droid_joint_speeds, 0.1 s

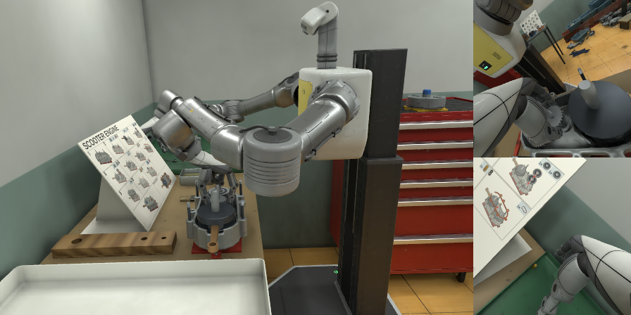R joints 53 48 -44 104 48 -75 40, 725 -198 872, 0 0 -100, 96 29 0, 72, tips 9 -10 133, 16 110 135, 7 47 81, -11 43 71. L joints 50 71 -42 126 124 -101 -92, 413 283 864, 1 -1 -100, 94 33 1, 39, tips 14 -23 134, 26 -78 135, 7 -79 135, -11 -47 60. Torso joints 613. Base. Camera 347 1118 1243, 1 -96 -30, -100 0 -4

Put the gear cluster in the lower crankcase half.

[-0.01, -0.11, 0.04, -0.13, -0.02, 0.05, 0.16, 0.30, 0.000, 0.000, 0.000, 0.000, 0.000, 0.000, 0.000, 0.000, 0.000, 0.000, 0.000, 0.000, 0.00, 0.02, 0.01, 0.01, 0.02, -0.01, -0.01, 0.68, 0.010, 0.150, 0.030, 0.009, -0.091, 0.020, 0.000, -0.071, 0.030, 0.000, 0.000, 0.000, 0.000, 0.000, 0.000, 0.00]
